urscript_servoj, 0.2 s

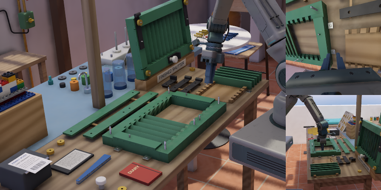R joints 9 37 -19 105 33 56 -59, 506 -131 876, -6 33 -94, 16 -93 -33, 18. Torso joints 498. Base. Camera -575 1304 1608, 66 -64 -40, -72 -69 -6
servoj([0.1634, 0.6495, -0.3354, 1.8367, 0.5790, 0.9850, -1.0268])
rq_move(214)
set_torso([0.498])
set_base([0.000, 0.000, 0.0000])

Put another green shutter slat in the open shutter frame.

servoj([0.1945, 0.6728, -0.3954, 1.7844, 0.5155, 0.9403, -1.0537])
